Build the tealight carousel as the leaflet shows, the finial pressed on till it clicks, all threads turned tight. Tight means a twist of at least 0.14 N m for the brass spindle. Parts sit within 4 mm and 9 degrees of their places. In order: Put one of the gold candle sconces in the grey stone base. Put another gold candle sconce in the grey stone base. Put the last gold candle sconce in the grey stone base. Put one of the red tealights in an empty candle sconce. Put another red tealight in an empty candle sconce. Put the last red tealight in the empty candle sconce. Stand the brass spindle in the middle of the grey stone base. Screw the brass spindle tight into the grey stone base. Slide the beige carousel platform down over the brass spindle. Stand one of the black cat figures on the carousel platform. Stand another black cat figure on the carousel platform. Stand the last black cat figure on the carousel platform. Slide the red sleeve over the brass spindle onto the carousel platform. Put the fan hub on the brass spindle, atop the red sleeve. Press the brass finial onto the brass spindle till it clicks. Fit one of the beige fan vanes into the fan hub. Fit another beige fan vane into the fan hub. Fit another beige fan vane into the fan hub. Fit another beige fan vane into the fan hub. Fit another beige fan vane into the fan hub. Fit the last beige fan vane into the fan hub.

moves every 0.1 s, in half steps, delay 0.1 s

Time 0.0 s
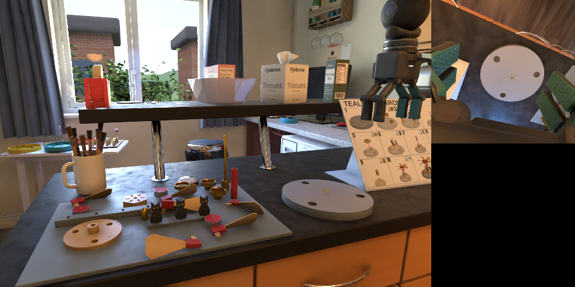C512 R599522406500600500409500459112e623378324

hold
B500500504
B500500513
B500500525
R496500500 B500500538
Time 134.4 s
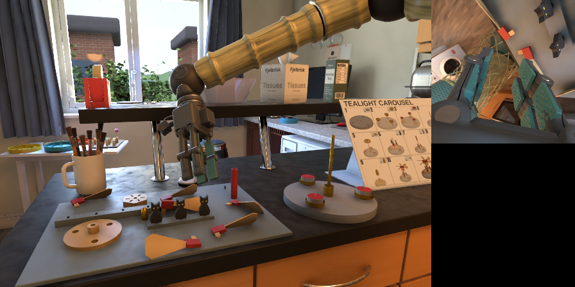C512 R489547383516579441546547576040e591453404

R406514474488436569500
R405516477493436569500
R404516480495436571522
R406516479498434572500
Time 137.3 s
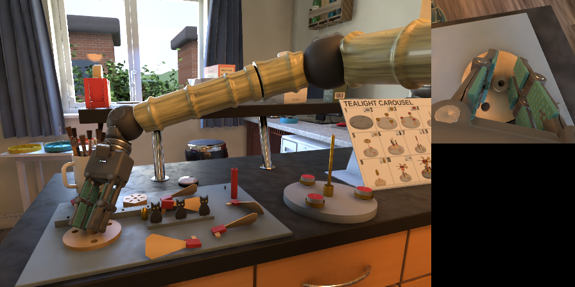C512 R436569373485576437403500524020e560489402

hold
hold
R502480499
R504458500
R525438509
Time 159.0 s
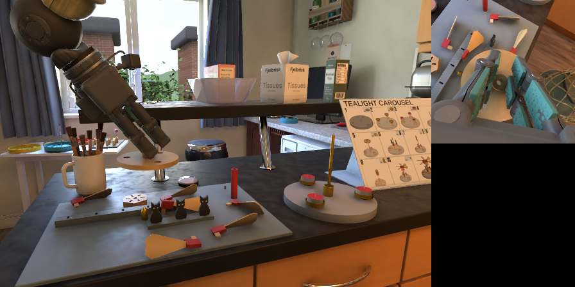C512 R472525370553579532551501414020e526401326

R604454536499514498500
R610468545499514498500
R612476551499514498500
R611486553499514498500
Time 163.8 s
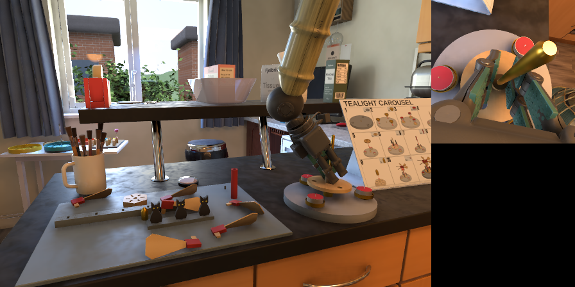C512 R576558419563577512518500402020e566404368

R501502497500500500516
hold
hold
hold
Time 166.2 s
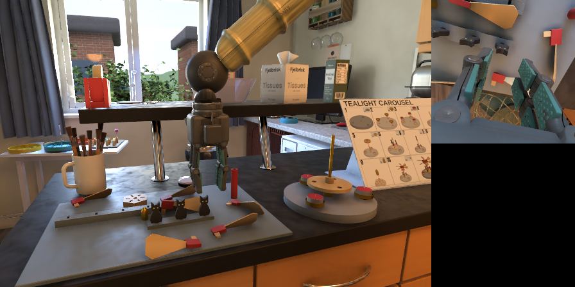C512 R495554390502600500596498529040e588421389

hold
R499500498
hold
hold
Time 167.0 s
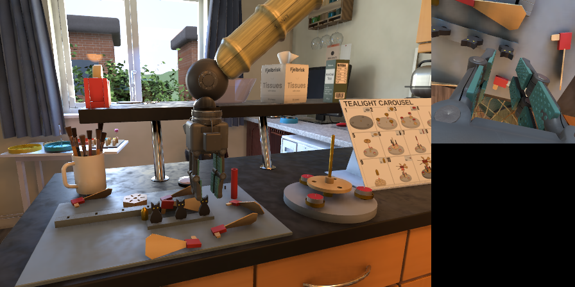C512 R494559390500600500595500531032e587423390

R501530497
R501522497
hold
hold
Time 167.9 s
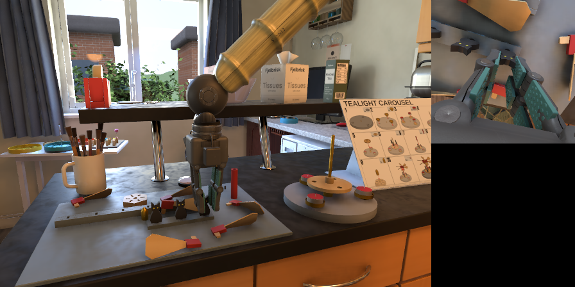C512 R494566390500600500595500531018e583426391

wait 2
R502480499
R507460502
R536450505502500499500
R570452509506500498500
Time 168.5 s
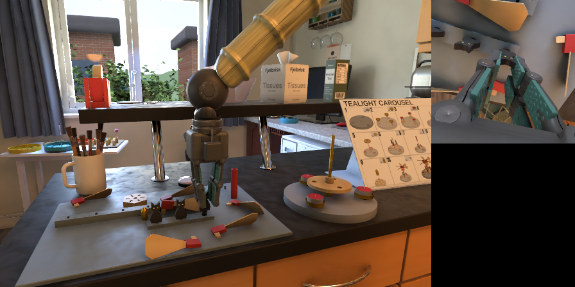C512 R495561390500600500595500531017e586425391

R596464514507500497500
R612476516507500495500
R617482519508500493500
R619482520508502493500
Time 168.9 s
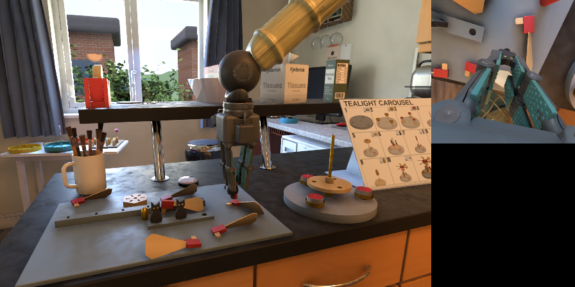C512 R511554393501600503595498531017e607419389

R619480518508502493500
R614480518508500493500
R594484515506500493500
R573488512506500493500e526452456
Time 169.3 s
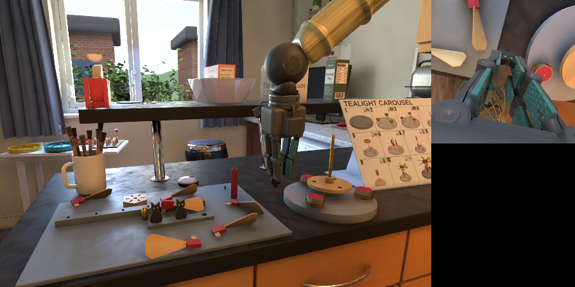C512 R539549397504599509595493531017e629415384

R562492510e463408428
R561490508505500496500e434392414
R571484506507502495500e432400409
R583480508507502495500e438416413
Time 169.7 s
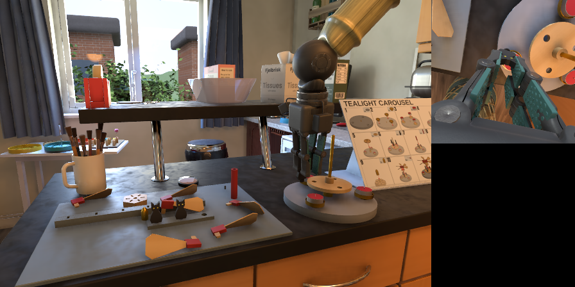C512 R554548400507599512595490531017e626399370

R587486513506500498500e449436425
R588498517505500496500e454454443
R572510515505500496500e440470461
R536522505e420486482
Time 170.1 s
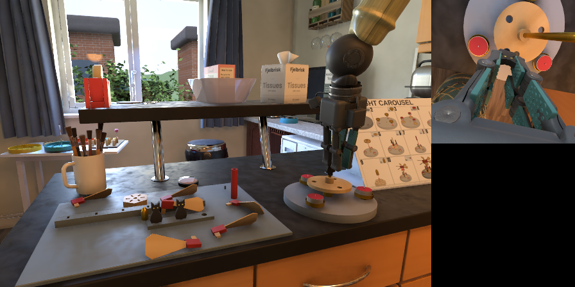C512 R573545403509598517595487530017e616384354

R508524499e422500498
R499518498e452504504
R501510502e483504505
Re497502503
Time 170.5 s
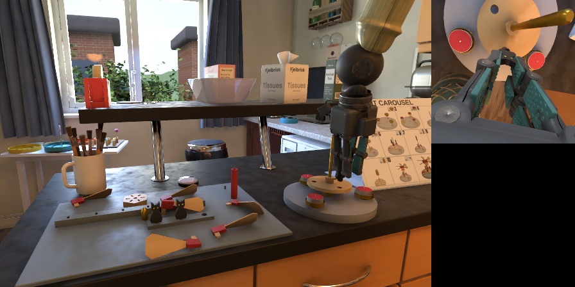C512 R577549404510598518594485530017e602383352

hold
hold
hold
hold
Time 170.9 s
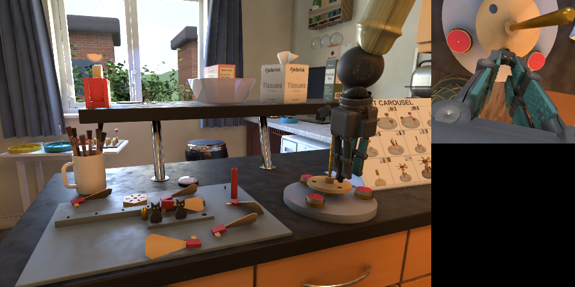C512 R578550404510598518594485530017e601383353

R499508498499500498500
R499516498
R497516499
R499512498
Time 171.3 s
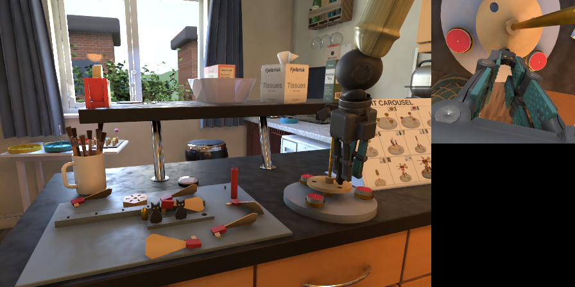C512 R578552404510598518594485530017e599384354

R500508496
R500502496498500501500
R501500502491500504500
R506500509482500509500e645532546
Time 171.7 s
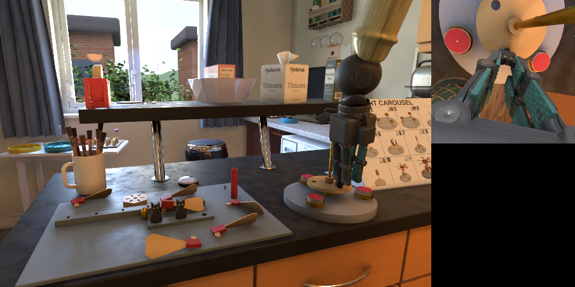C512 R578554403510598517594485530017e597385355

R511502513475500512500e649542547
R510502513475500512500e592534531
R498500507484500508500e533516513
hold
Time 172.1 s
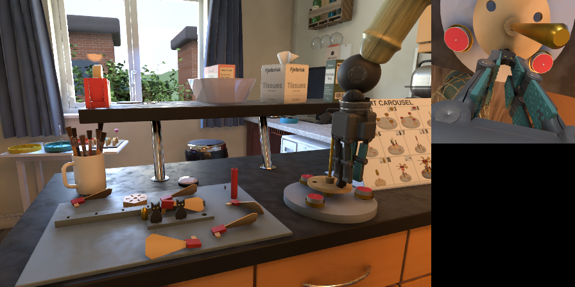C512 R580554406502600501595498531017e623392364

R497494493
hold
R500498494
R499504498
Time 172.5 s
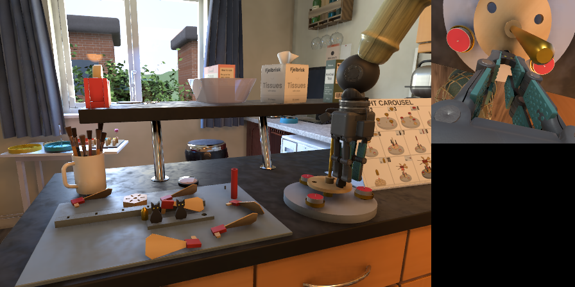C512 R579554406501600499595500531017e623392363

R500508504500500500512
hold
hold
hold
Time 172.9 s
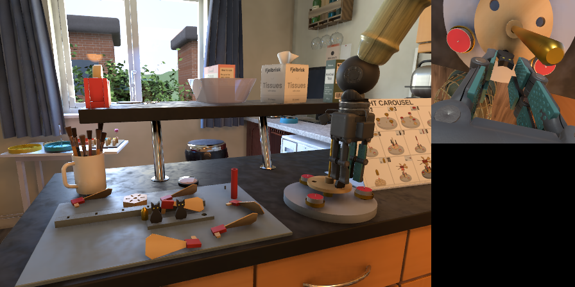C512 R579555406501600499595499531030e623393364

R497494493
R498480494e499490487
R497462497500498500510e488474470
R487448494500486500500e472462457
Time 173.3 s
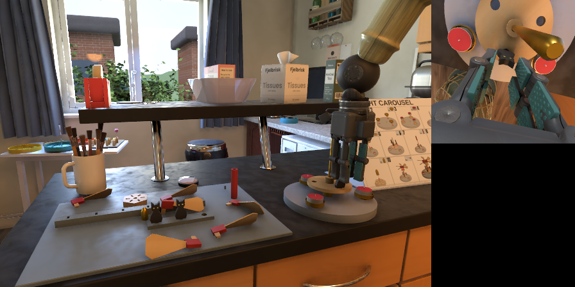C512 R579553406501600499595499531030e623391363

R467444487500470500500e465462454
R437464475500446500500e474482478
R414488467500424500500e488506509
R406502464500412500500e496520527
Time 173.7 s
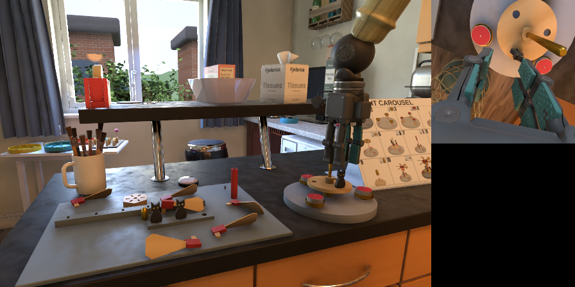C512 R571543403501600499585500553040e617385355

R403504465500410500500e499526535
R400500464500410500500e497532542
R398500465499410503500e496538549
R400500470499410503500e491544555
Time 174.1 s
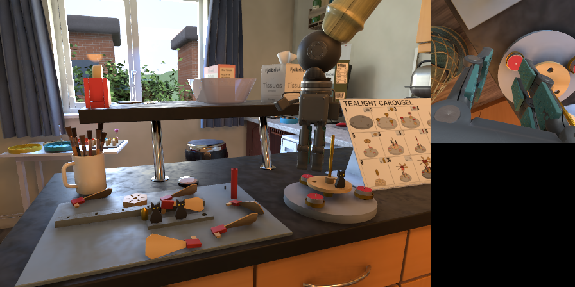C512 R550543395502600500533500594040e615390362

R401502478501408502500e488550556
R400502486501408502500e480556559
R397502489499410503500e473560558
R396500493499412503500e466560556
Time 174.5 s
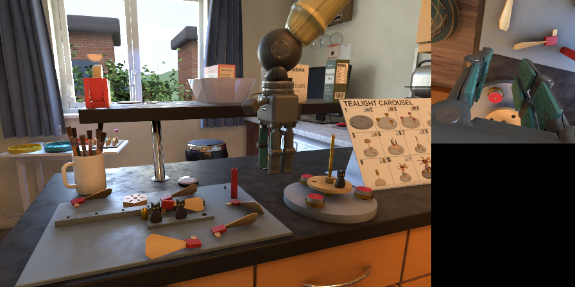C512 R528544390502600500465501594040e610400373

R397502500501410502500e458560553
R397502506501410502500e450560548
R396502509501410502500e445560541
R399502510501412502500e443556535
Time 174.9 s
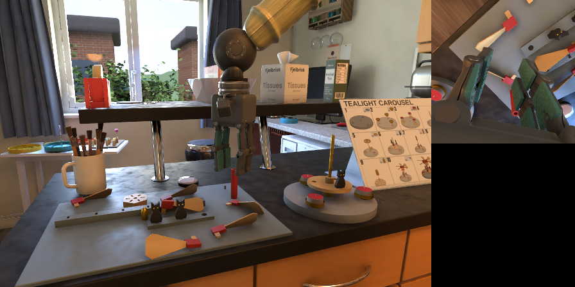C512 R506544390501600500413501550040e600412384

R403502510501418502500e442550527
R417500509501430502500e447542519
R434500507501444502500e458532512
R455500505501460502500
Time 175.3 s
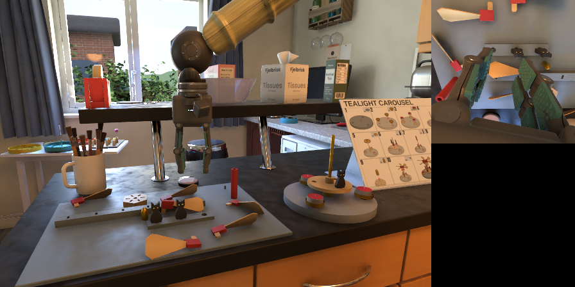C512 R485544393501600499400501491040e587423390

R474500504501476502500
R489500500501488502500
R497500499
hold
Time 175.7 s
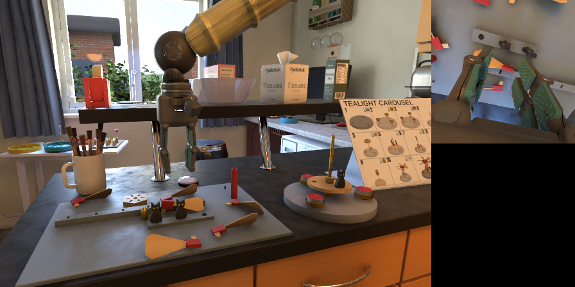C512 R478545394501600500405501470040e582427391

hold
R497498499 B500500499
R497498497 B501500497
R497500493 B501500495
R496500489500498500500 B502500492
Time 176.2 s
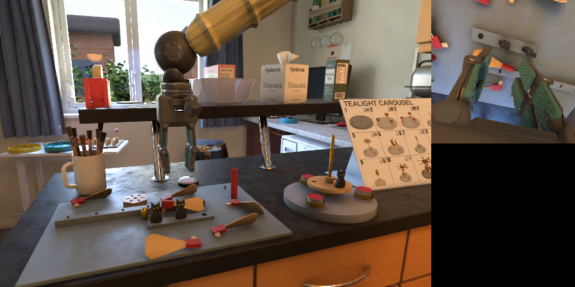C512 R478545394500600500405500470040e583426391

R492498486 B503500489
R487498484500496500500 B504500487
R483500479500496500500 B504500485
R479500474500496500500 B505500483
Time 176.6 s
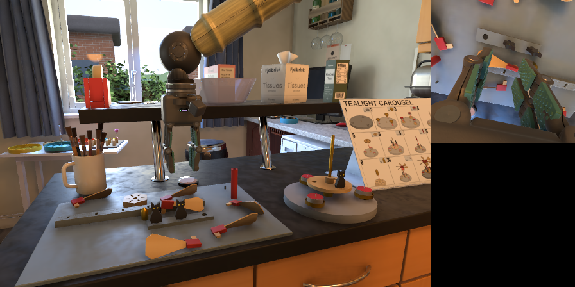C512 R481545395500600500404500471040e585426392

R475500469500494500500 B505500481
R471500464500492500500 B506500480
R468500461500492500500e464492486 B506500479
R463498461500492500500 B506500478
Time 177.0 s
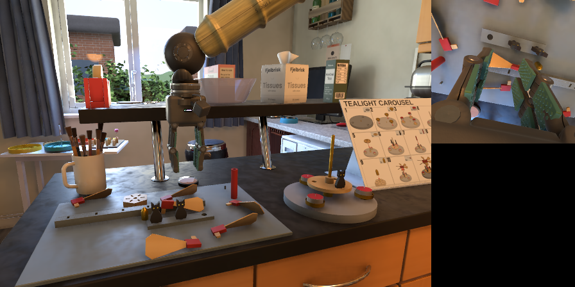C512 R483545396501600500404501472040e586426392

R462498459500492500500 B507500477
R460498458501492502500 B507500476
R457500457501492502500 B507500476
R457500455500490500500 B507500477
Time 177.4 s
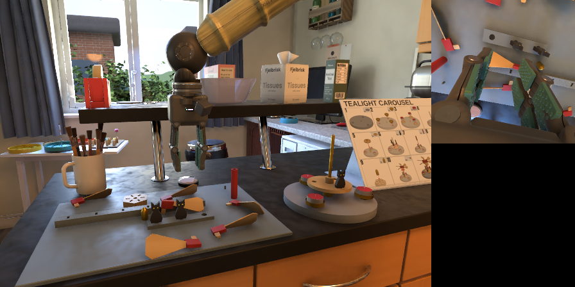C512 R484545397500600500404500473040e587424391

R454498454500490500500e454496486 B506500478
R455500455500490500500e454494486 B506500479
R457498457500492500500e458496486 B506500480
R459500460498492501500e461500489 B505500481
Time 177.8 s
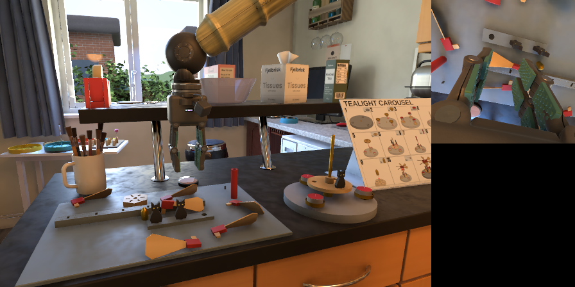C512 R483545397501600500404501472040e585424390

R462502463498492501500 B505500483
R465500464500492500500 B505500486
R466500468500494500500 B504500488
R468498474501494502500 B503500490
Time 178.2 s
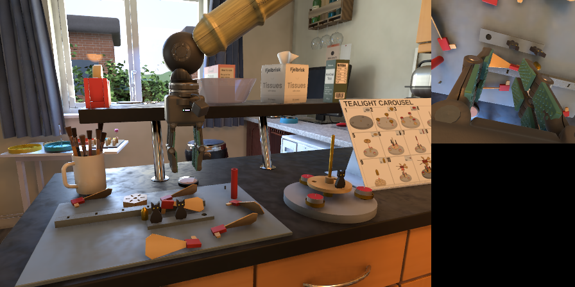C512 R481545396501600500404501472040e584424390

R474498478501494502500 B502500492
R480498482500496500500 B501500495
R483500485500498500500
R485500489500498500500
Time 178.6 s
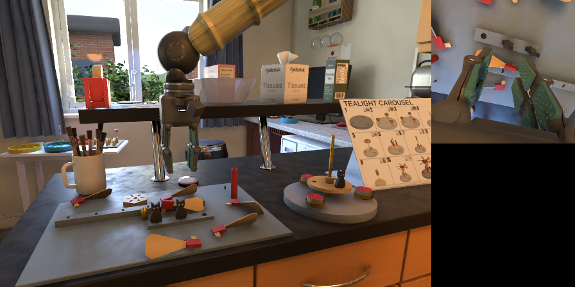C512 R479545394500600500404500470040e582424389

R488500492500498500500
R493500494
R496500495
hold
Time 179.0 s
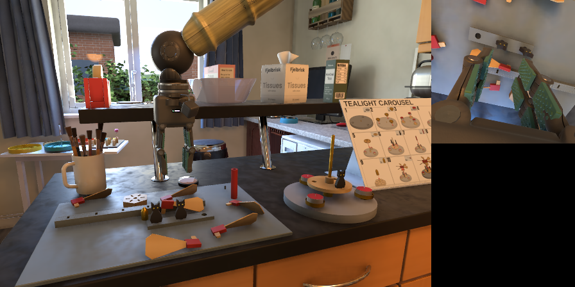C512 R477545393500600500405500469040e580425389

hold
R500498500
hold
hold
R503522503
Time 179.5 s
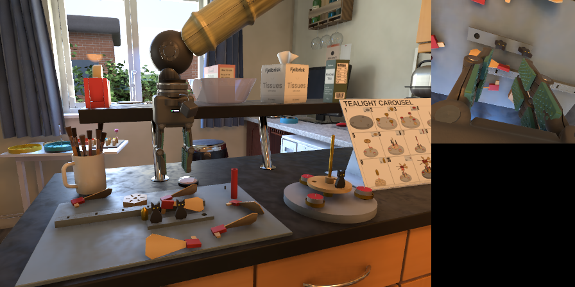C512 R476545392500600500405500469040e580425389

R507544506
R509550505500502500500
R509542505
R505522502
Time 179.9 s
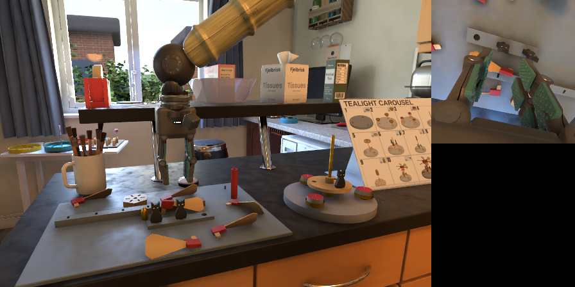C512 R477551393500600500405500469040e578428391

R502506499
hold
hold
hold
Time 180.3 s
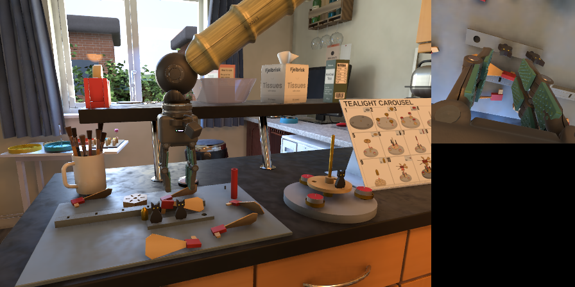C512 R478555394500600500405500470040e578429391

hold
R500514500500500500492
R500528500498498501500e491512504
R500538500
R500536500
